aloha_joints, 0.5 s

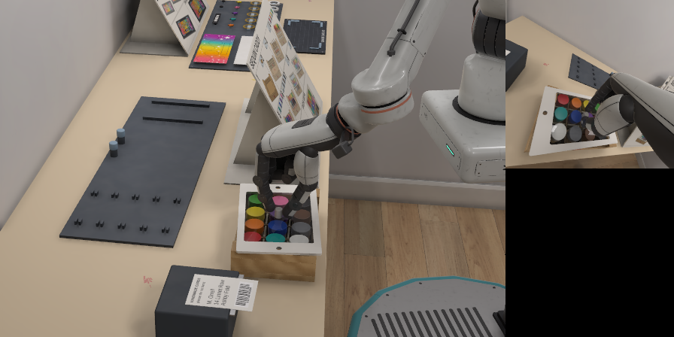R joints -46 28 106 -73 63 101, 567 300 81, 8 -7 -99, 82 -56 10, 3, tips 22 50 176, 23 85 179, 9 64 89, -15 61 80, -31 60 72. Torso joints 523. Base. Camera 801 1549 859, -13 -86 -49, -99 13 2
[-0.795, 0.490, 1.856, -1.279, 1.096, 1.766, 0.02, 0.022, 0.050, 0.176, 0.023, 0.085, 0.179, 0.009, 0.064, 0.089, -0.015, 0.061, 0.080, -0.031, 0.060, 0.072, 0.523, 0.000, 0.000, 0.000]

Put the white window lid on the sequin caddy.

[-0.795, 0.491, 1.856, -1.279, 1.095, 1.766, 0.24, 0.021, 0.027, 0.176, 0.022, 0.098, 0.178, 0.009, 0.063, 0.100, -0.014, 0.057, 0.089, -0.030, 0.056, 0.080, 0.523, 0.000, 0.000, 0.000]
